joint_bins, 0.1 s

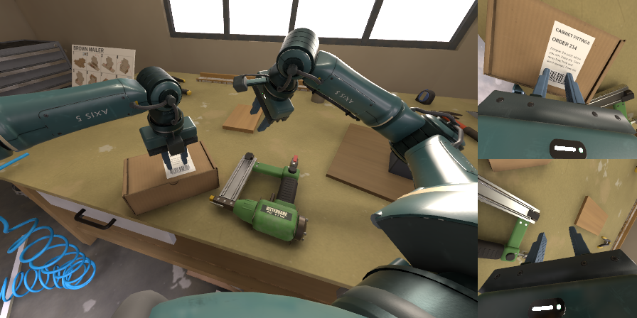R joints 71 60 -47 118 -113 97 138, 494 -284 180, 54 -1 -84, 84 -2 54, 45. L joints 99 4 -94 77 -93 87 79, 508 -47 102, 21 3 -98, 10 -99 -1, 30. Torso joints 283. Base. Head -26 40. Camera 106 -37 420, 69 -33 -64, -43 -90 0

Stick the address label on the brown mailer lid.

128 128 128 128 128 128 128 105 126 128 127 131 126 126 130 70 128 128 128 128 128 128
